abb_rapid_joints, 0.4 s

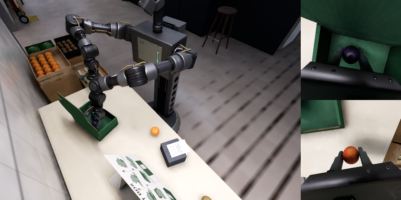R joints 112 28 -116 118 -67 4 -12, 493 -198 117, 12 1 -99, 16 -99 1, 45. L joints 100 -8 -123 65 -58 2 -11, 667 5 58, 37 2 -93, 4 -100 0, 46. Torso joints 695. Base. Camera 850 628 921, -50 -43 -75, -66 75 1
T_ROB_R: MoveAbsJ [112.4,27.8,-115.7,117.8,-67.0,3.5,-11.7], vmax, fine, tool0;
T_ROB_R: g_MoveTo 45.2;
T_ROB_L: MoveAbsJ [100.4,-8.1,-123.3,64.7,-57.7,2.4,-10.9], vmax, fine, tool0;
T_ROB_L: g_MoveTo 46.4;
Set_torso [695.2];
Set_base [0.0,0.0,0.0];

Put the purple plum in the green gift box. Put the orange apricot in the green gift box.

T_ROB_R: MoveAbsJ [109.9,30.4,-116.6,102.8,-63.8,-2.7,-23.1], vmax, fine, tool0;
T_ROB_R: g_MoveTo 43.3;
T_ROB_L: MoveAbsJ [96.4,-8.8,-124.7,62.1,-55.5,0.2,-11.8], vmax, fine, tool0;
T_ROB_L: g_MoveTo 44.0;
Set_base [0.1,0.0,0.0];
